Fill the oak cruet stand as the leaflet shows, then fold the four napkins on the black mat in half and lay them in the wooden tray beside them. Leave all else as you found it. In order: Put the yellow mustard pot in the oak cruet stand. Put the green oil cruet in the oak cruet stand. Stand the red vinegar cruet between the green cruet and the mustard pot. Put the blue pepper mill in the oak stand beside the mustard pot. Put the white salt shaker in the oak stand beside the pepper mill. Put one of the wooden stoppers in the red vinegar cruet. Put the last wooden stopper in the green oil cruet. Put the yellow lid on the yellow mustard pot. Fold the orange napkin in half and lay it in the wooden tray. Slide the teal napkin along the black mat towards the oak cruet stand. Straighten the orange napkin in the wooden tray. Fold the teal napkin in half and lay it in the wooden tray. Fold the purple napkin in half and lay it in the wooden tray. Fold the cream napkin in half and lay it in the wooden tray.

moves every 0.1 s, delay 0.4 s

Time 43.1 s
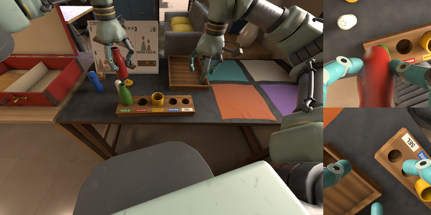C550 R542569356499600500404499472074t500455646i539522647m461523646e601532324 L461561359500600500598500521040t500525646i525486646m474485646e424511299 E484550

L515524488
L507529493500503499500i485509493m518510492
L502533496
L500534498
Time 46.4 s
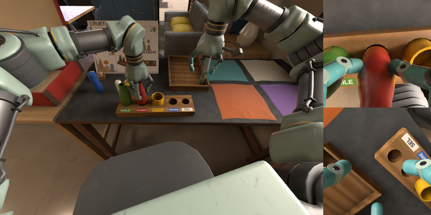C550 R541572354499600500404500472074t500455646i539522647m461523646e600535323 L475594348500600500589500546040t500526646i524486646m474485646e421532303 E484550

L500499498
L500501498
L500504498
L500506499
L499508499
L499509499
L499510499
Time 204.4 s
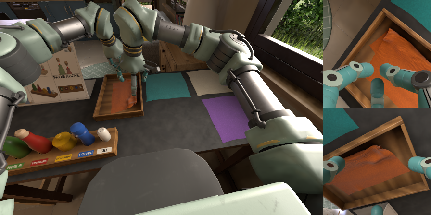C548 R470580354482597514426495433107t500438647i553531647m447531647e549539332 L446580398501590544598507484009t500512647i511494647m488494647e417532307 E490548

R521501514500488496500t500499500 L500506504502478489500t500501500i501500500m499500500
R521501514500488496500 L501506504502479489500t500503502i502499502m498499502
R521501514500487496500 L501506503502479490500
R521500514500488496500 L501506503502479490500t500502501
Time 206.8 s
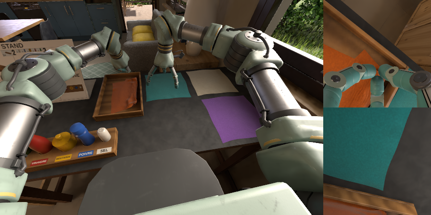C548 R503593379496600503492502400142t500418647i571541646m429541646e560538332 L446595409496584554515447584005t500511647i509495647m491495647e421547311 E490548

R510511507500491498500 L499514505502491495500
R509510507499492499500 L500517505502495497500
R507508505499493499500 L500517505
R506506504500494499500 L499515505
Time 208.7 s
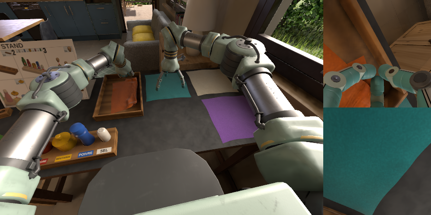C548 R510602385500600500517500401142t500418647i571541646m429541646e558542333 L445607414495582557484443580005t500511647i509495647m491495647e426556312 E490548

L500501498
L501503498
L501505497
L501506497
L500508497
L500508497
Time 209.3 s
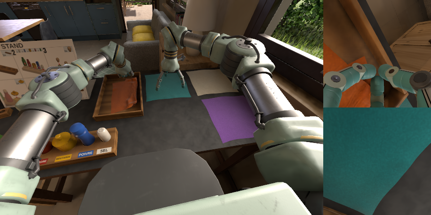C548 R510602385500600500517500401142t500418647i571541646m429541646e558542333 L445607414495582557484443580005t500511647i509495647m491495647e427556313 E490548

L500508497
L500506498
L500506498
L500504498
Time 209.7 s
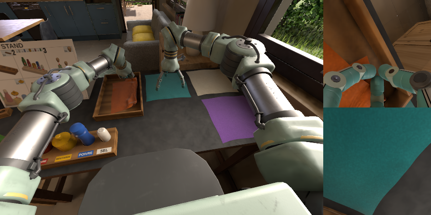C548 R510602385500600500517500401142t500418647i571541646m429541646e558542333 L446610414495582557484443580005t500511647i509495647m491495647e427558312 E490548

L500503497
L500501497
L500501497
hold
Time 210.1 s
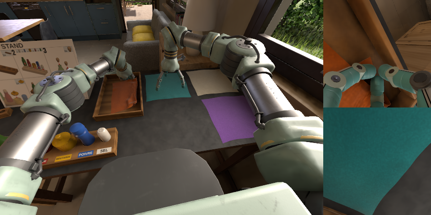C548 R510602385500600500517500401142t500418647i571541646m429541646e558542333 L446613414495582557484443580005t500511647i509495647m491495647e427559312 E490548

Li500498501
Lm500499500
Li501497501
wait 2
L499500498i501496501m500498500
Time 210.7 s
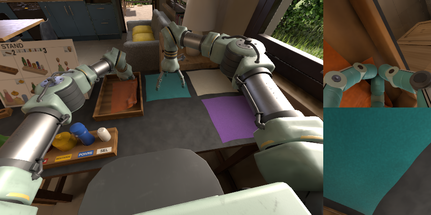C548 R510602385500600500517500401142t500418647i571541646m429541646e558542333 L446613414495582557484443580004t500511647i508496646m491496646e427560313 E490548

L498500497
L496500497i502496502
L494500496i502496502
L492500495m500498501
L490500495i503496502
L490500495i504496502
L489500495i504496502
L489501495
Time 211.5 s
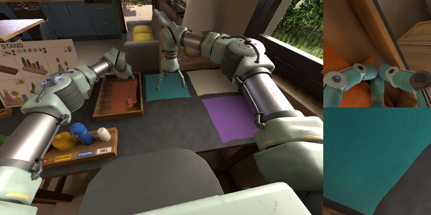C548 R510602385500600500517500401142t500418647i571541646m429541646e558542333 L445613414495582557484443580004t500511647i507496646m491495646e426560312 E490548

L489501495i505496503
L489501495
L488501495
L488501495i505496503
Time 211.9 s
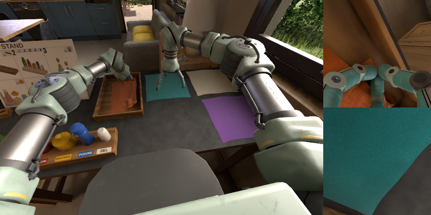C548 R510602385500600500517500401142t500418647i571541646m429541646e558542333 L442613413495582558484443580004t500511647i508495646m491495647e422560312 E490548

L489501495
L489501495
L489501495i505495503
L489501495
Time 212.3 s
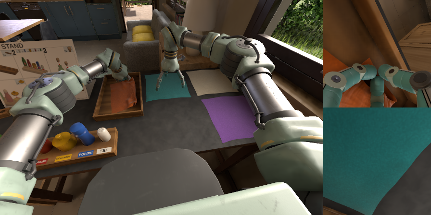C548 R510602385500600500517500401142t500418647i571541646m429541646e558542333 L438613412495582558484442580005t500511647i508495646m491495647e419560311 E490548

L489501495
L489501495
L489501495i505495503
L490501495
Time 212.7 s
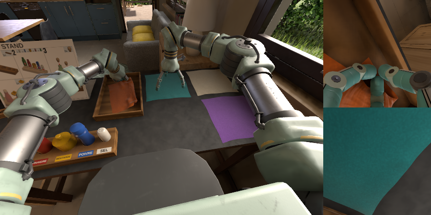C548 R510602385500600500517500401142t500418647i571541646m429541646e558542333 L435613411495582558484442580005t500511647i509495646m491495647e416560310 E490548

L491501495i506495503
L493501496
L495501497
hold
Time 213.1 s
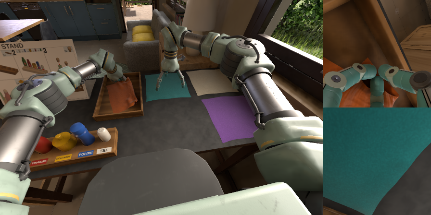C548 R510602385500600500517500401142t500418647i571541646m429541646e558542333 L432613411495582558484442580005t500511647i509495646m491494647e414560309 E490548

L498501498m500499500
hold
Li505494503
Lm501500500
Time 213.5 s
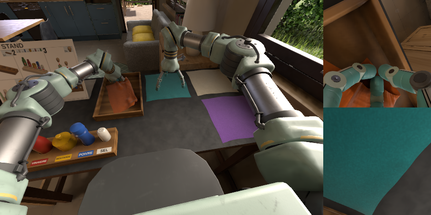C548 R510602385500600500517500401142t500418647i571541646m429541646e558542333 L430613410495582558484442580005t500511647i509495647m491494647e412560308 E490548

hold
L499500498
L499497498m500501500
L499493498
L500488498
R500498498 L500486497
L501486497i501500500
L501489498i497504498
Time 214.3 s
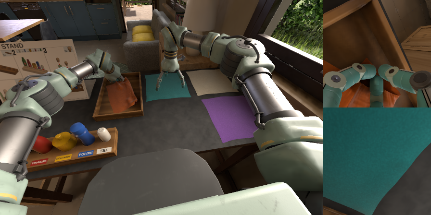C548 R510602385500600500517500401142t500418647i571541646m429541646e558542333 L430612410495582557484443580005t500511647i510494647m491495647e412559308 E490548

Li496505498
Li496504498
hold
L500498498
